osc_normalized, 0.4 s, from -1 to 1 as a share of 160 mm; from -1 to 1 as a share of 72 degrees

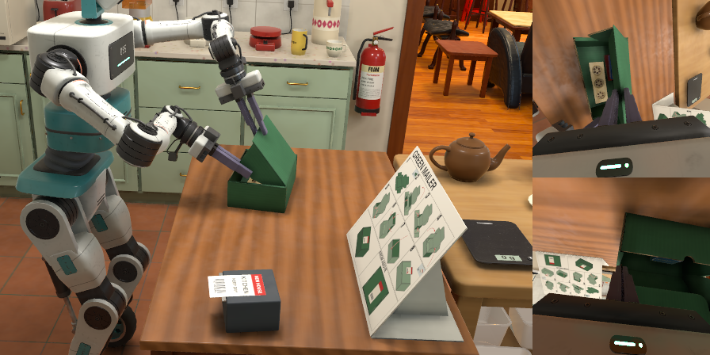R 519 -90 910, 86 -3 -51, 3 100 -1, 2. L 539 9 995, 44 0 -90, 90 0 44, 14. Base. Camera 722 -1664 1614, -9 91 -41, 99 12 5

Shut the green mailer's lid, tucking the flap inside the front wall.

[0.000, 0.000, 0.000, 0.000, 0.000, 0.000, 1.00, 0.004, 0.006, 0.000, 0.003, -0.003, -0.003, 0.18, 0.000, 0.000, 0.000]
